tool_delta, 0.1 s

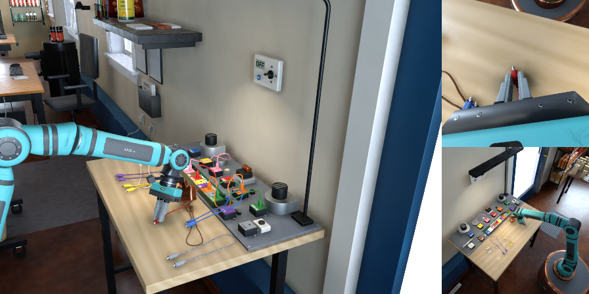R -211 785 1230, -25 88 -40, -85 0 53, 13. Camera 802, 1 38 93, 100 -2 0

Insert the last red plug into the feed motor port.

R504500476499499500487
